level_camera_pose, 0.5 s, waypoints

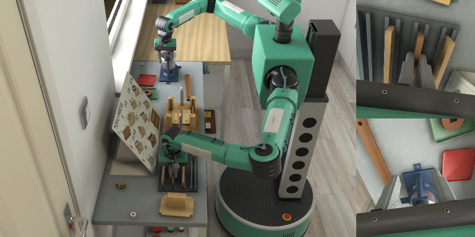R -75 1039 1787, 0 100 0, -100 0 4, 50. L -33 1176 1098, 0 100 1, -100 0 3, 7. Base. Camera 1219, -1 63 78, 100 1 0
R481760697500600500400500504050 L492794524500600501400500503007 B500500500

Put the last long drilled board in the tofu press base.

L492784526499600501400499503000
